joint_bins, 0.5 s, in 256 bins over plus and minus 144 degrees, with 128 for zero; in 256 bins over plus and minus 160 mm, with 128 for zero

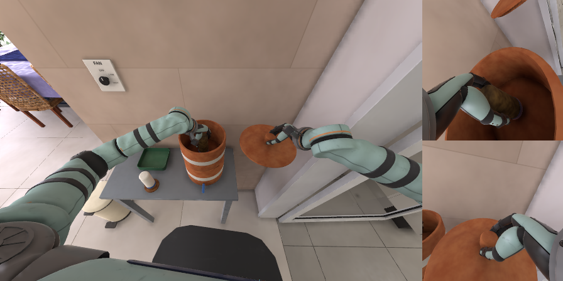R joints 42 66 -41 131 62 -79 125, 457 -162 372, 18 54 -82, 95 -32 0, 28, tips 13 19 105, 17 60 105, 4 57 105. L joints 47 40 -45 101 70 -80 45, 505 100 267, -1 2 -100, -82 58 2, 58, tips 13 -4 105, 18 -75 106, 3 -75 106. Torso joints 350. Base. Head 7 47. Camera 91 9 758, 65 8 -76, 12 -99 -1

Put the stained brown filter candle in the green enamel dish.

128 128 128 128 128 128 128 41 128 128 128 128 128 128 128 128 128 136 123 128 104 170 114 63 182 128 128 128 128 128 128 128 128 128 129 128 128 128 128 128
